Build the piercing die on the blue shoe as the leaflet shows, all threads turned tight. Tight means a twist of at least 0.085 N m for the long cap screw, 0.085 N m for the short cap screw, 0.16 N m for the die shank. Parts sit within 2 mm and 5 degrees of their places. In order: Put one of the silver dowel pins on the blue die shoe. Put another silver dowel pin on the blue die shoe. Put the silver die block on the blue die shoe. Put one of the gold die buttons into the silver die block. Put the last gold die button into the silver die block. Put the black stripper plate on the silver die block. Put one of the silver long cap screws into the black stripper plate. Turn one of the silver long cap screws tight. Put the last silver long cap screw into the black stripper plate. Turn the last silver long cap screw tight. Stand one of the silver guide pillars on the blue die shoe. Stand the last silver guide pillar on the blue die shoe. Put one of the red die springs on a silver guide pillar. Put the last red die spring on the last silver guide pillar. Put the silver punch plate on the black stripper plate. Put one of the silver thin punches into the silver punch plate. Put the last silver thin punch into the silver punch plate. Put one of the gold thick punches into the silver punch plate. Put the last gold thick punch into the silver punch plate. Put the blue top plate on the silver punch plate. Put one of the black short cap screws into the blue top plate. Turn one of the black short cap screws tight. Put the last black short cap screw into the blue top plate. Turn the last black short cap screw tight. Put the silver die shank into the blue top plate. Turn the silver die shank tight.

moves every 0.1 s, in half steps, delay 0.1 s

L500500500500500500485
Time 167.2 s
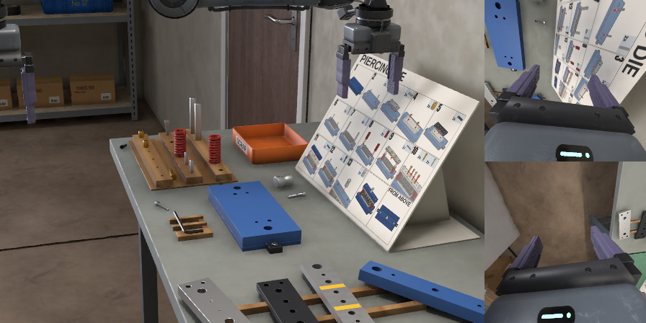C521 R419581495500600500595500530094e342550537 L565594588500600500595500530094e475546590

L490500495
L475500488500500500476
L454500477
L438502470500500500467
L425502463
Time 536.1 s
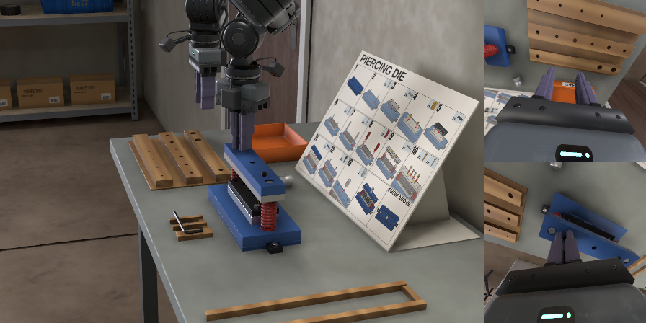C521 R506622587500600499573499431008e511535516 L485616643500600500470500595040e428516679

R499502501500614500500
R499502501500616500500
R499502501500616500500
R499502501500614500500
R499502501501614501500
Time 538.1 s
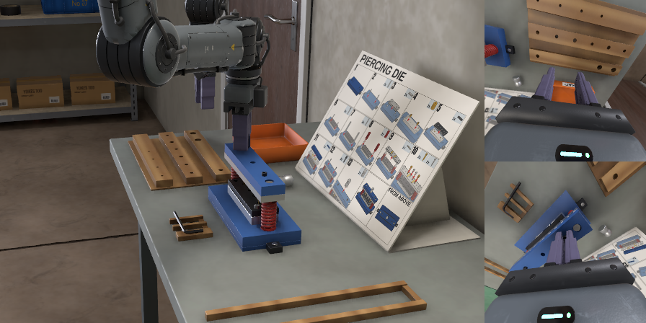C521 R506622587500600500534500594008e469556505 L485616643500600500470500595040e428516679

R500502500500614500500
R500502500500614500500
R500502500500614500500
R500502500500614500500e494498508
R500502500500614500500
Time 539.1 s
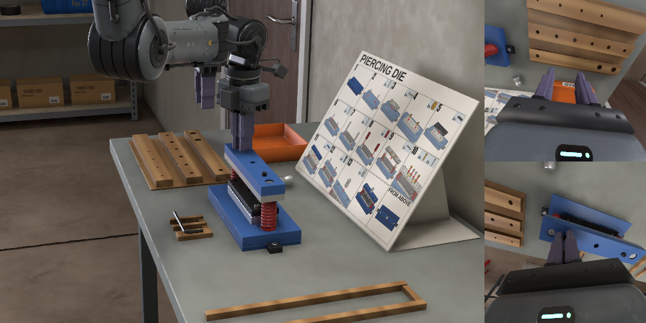C521 R506622587500600500570500429008e465555510 L485616643500600500470500595040e428516679

hold
hold
R501500501500490500500
R501500501500452500500
R500498500500410500500
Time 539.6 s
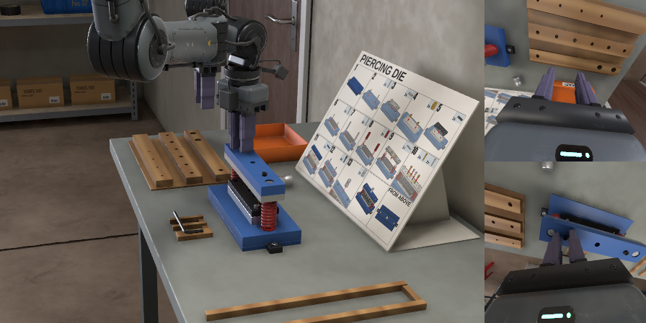C521 R506622587500600500571500430018e465555510 L485616643500600500470500595040e428516679

R500498500500390500500
R500500500500386500500
R500500500500386500500
R501500499501388501500
R501500499501388501500
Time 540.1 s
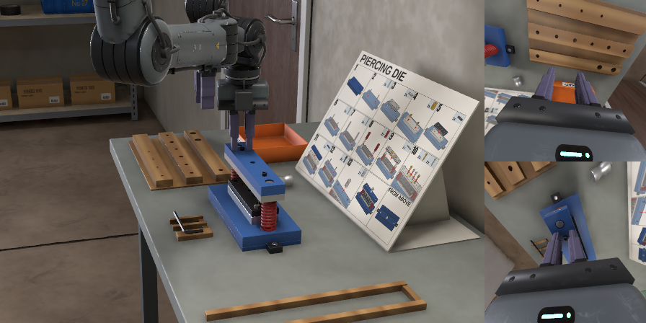C521 R506622587501600500598499520018e467556506 L485616643500600500470500595040e428516679

R500500500500388500500
R499500501500388500500
R500500500499388501500
R500500500499388501500
R500500500500388500500
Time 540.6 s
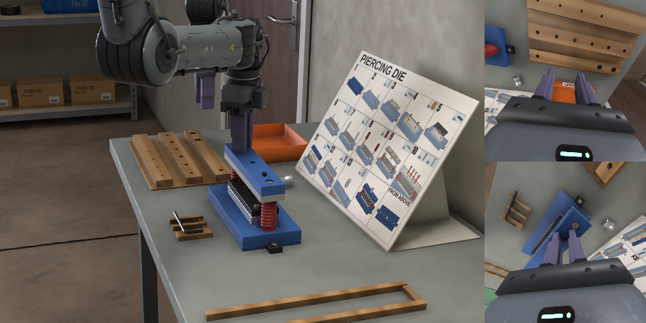C521 R506622587500600500529500596018e469556505 L485616643500600500470500595040e428516679

R500500500501388501500
R500500500499388501500
R500498503500388500500
R500500500501388501500
R501500499499388501500
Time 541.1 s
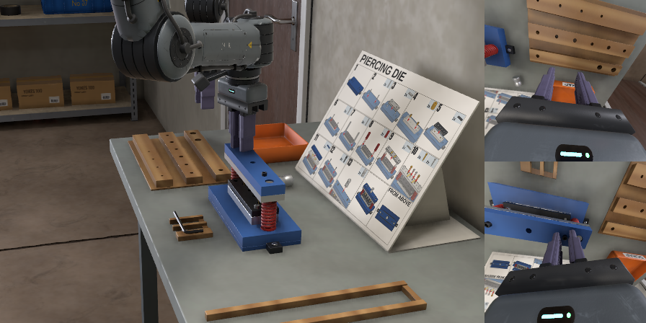C521 R506622587501600500422500563018e476554508 L485616643500600500470500595040e428516679

R500500500499388501500e547484519
R500500503500386500500
R501500499500388500500
R499500499499388501500
R499500501499388501500
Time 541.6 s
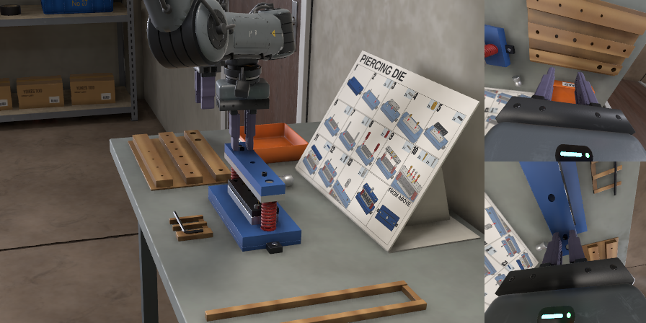C521 R506622587501600500404501471018e488550511 L485616643500600500470500595040e428516679

R501500501500388500500
R501500499500388500500
R499500499499388501500
R500500500499388501500
R501500501501388501500
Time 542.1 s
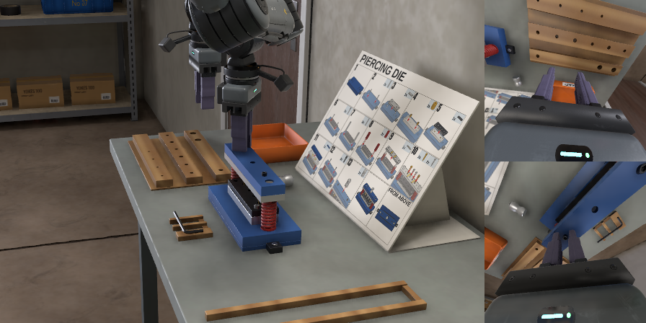C521 R506622587500600500480500402018e502542513 L485616642500600500470500595040e428516679

R500500500501388501500
R500500500500388500500
R499500501500386500500
R499500501500386500500
R500500500500396500482
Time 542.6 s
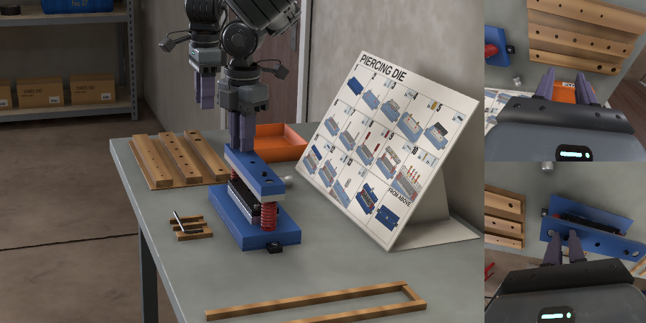C521 R506622587500600500577500436018e511534516 L485616643500600500470500595040e428516679

R500500500501436501500
R500500500500478500500
hold
R500500500500500500500
hold
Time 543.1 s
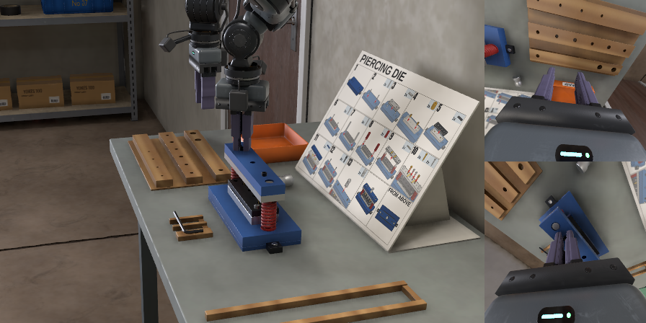C521 R506622587501600500598499481009e515530517 L485616643500600500470500595040e428516679

hold
hold
R499500499500548500500
R499500499500596500500
R497500500500612500500
R499500501499614501500
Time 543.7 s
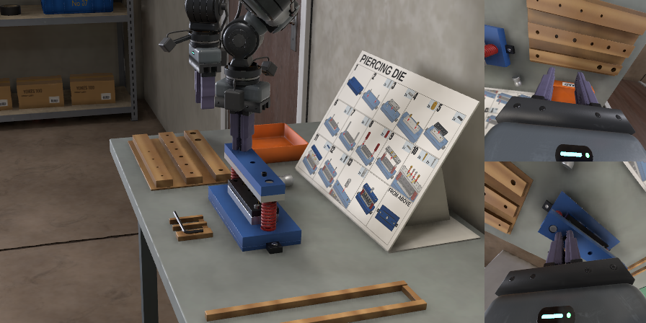C521 R506622587501600500585500448009e513533516 L485616643500600500470500595040e428516679

R499500501500614503500
R499500501501614501500e464532487
R499500501500614500500
R499500501500614500500
R497500503500614500500
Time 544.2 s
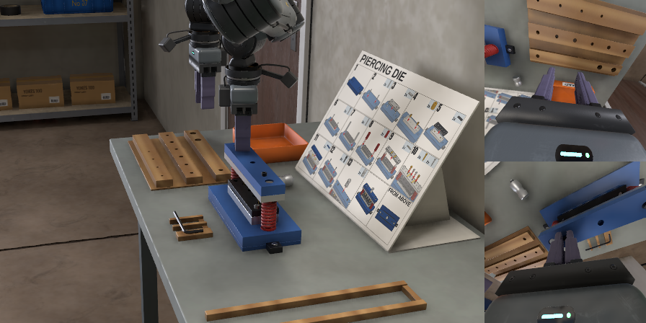C521 R506622587500600500495500400009e504541514 L485616643500600500470500595040e428516679

R497500503500614500500
R497500503501612501500
R497500503501614501500e442530490
R498500504500614500500
R498502504500614500500
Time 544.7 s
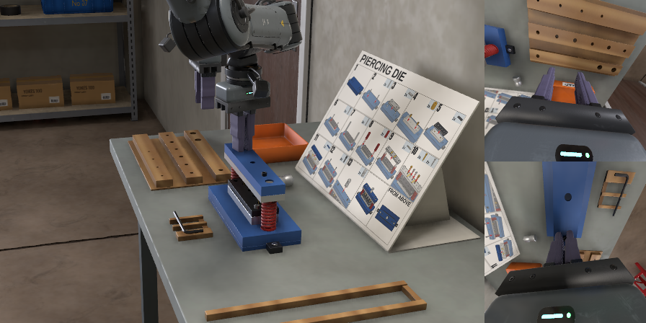C521 R506622587500600500410500457009e492548512 L485616642500600500470500595040e428516679

R500502503503614500500
R500502503503614500500
R500502503500614500500
R500502503500614500500
R500502503501614499500
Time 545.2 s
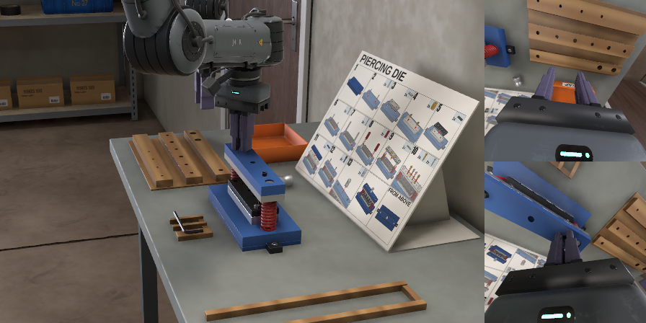C521 R506622587500600499419500559009e477554509 L485616642500600500470500595040e428516679

R501502501501614499500
R501502501501614499500
R501502501501614499500
R501502501501614499500
R501502501500614500500
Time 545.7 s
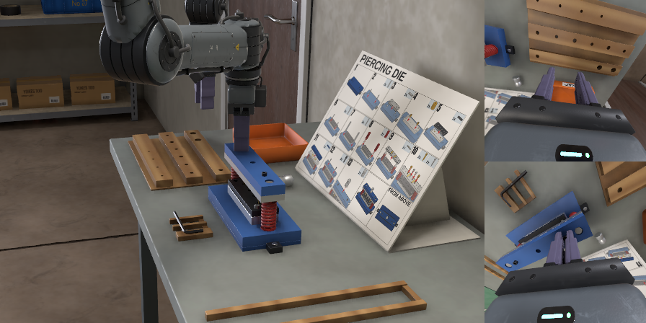C521 R506622587500600500514500599009e470556506 L485616643500600500470500595040e428516679

R501502499500614500500
R501502499501614499500
R501502499501614499500
R500502500500614500500e494500505
R500502500500614500500
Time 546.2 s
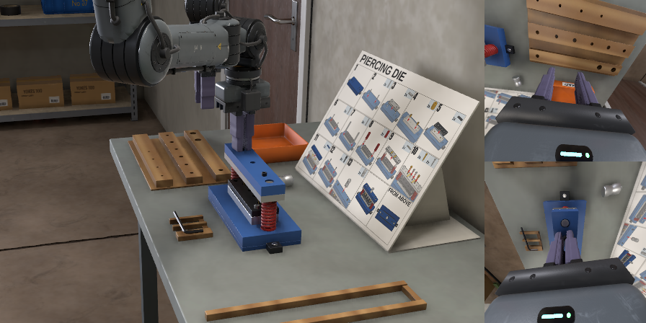C521 R506622587500600500594500535009e466556506 L485616643500600500470500595040e428516679

R500502500500614500500
R500502500500614500500
R499502499499606501500e497498514
R499502499499568501500
hold
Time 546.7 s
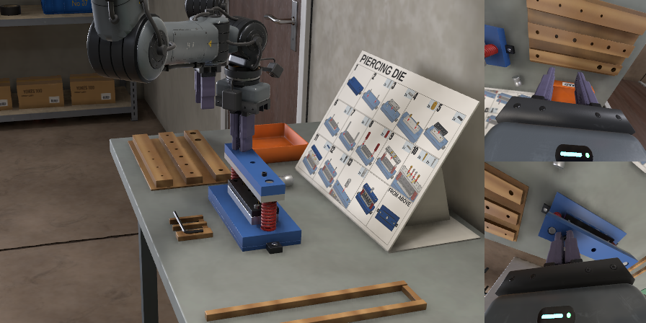C521 R506622587500600500577500436009e465556509 L485616643500600500470500595040e428516679

R500502500500504500500
hold
R500502500500500500510
hold
hold
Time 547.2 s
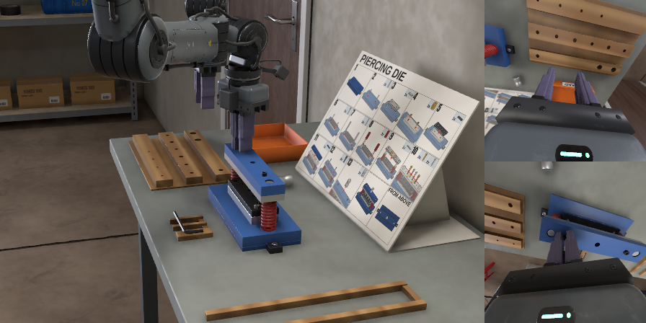C521 R506622587500600500569500428009e465556510 L485616643500600500470500595040e428516679

hold
hold
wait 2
R500484497500496500506 L509504495500516500504
R502472490500488500510 L519510488500534500506
R511474471500466500500e508504473 L532514482500552500500
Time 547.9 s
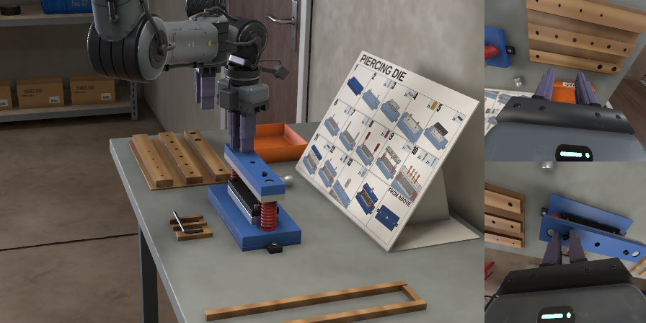C521 R506621587500600500570500429019e465556509 L486617642500600500475500597040e429516678

R515484448500440500515e503508459 L541518476500568500509
R519490431500418500500 L549522471500584500500
R522492420500406500511 L554526467499596499500e563514477
R525490415500400500500 L557526467499600499500
R525490415500398500500 L558524471500600500500
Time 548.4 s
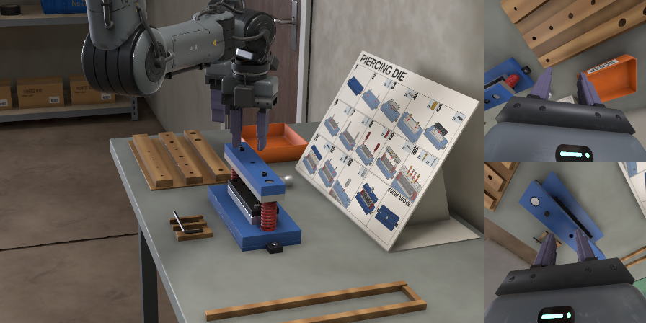C521 R510616572500600500598500481038e465558496 L497622635500600500542500591049e442521673

R525492415500398500500 L557524467500600500500
R525492415500398500500 L557526467500602500500
R522490415500398500500 L557526470501602499500
R523490416500400500500 L558524469500600497500e570494458
R523492416499400499500 L557526467499600499500e571490454
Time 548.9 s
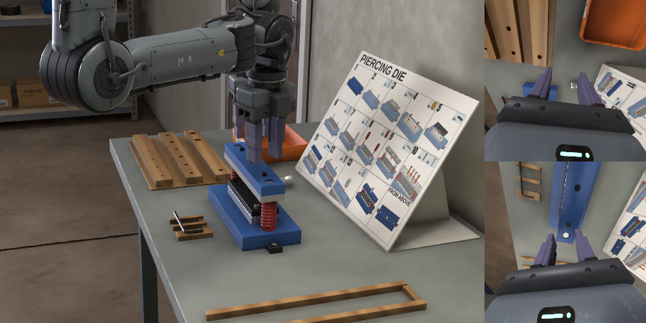C521 R516613549500600501571499571038e454558482 L513629626500600500599500517049e460523663

R523492416499398499500 L557524470500598500500
R525490415499398501500 L552522471500592500500
R523490419499400501500 L546520474500582500500
R522492426500406500500 L539516480500568497500
R517494430500416500500 L530512483499554499500
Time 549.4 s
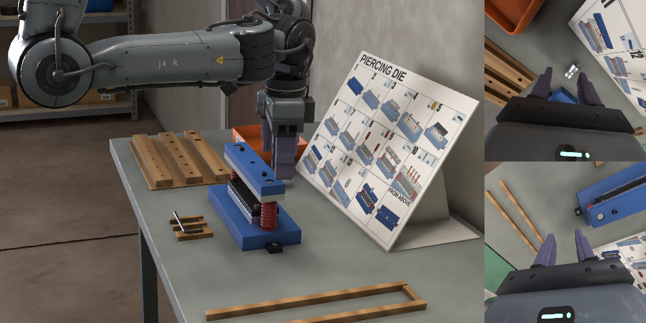C521 R523611525500600500483500599038e443557485 L527636618499600500576500435049e478521649

R515494443499432499500 L520510490500538500500
R513494455499446499500 L514506492501524499500
R510496469499462501500e506500527
R507498480499476501500e508500520 L500500500500502500500
R503498492500488500500
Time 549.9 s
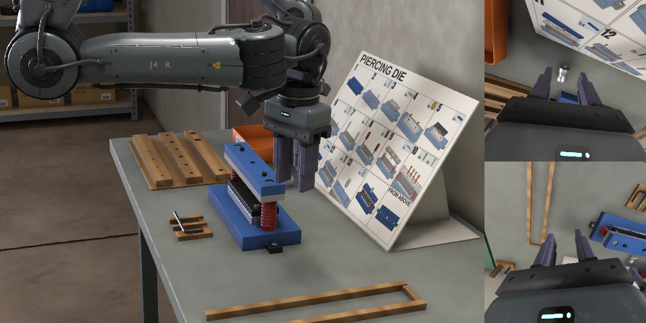C521 R526609511500600500431500572038e441556494 L533638615500600500551500414049e483520642

R500500497500496500500
hold
hold
hold
hold
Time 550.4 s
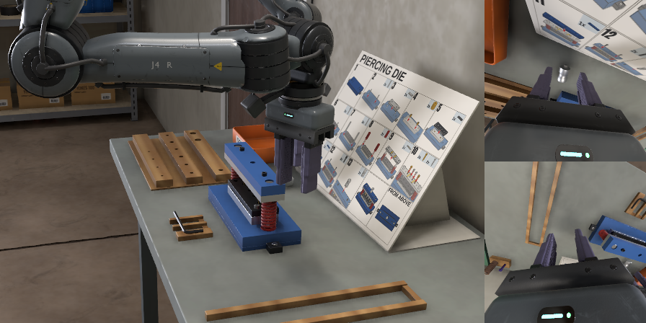C521 R527609510500600500426500568038e441556495 L533638615500600500551500414049e483520642

L499514499500506500490
L499528499500510500500
L499536496
L499538499500502500500
L500534500500502500500
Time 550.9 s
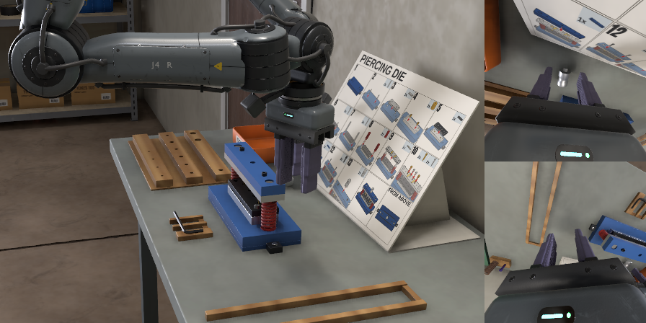C521 R527609510500600500427500568038e441556495 L532645614500600500547500412040e483524636

L500530500
L501522499
L500514500
L499508501
L500502500
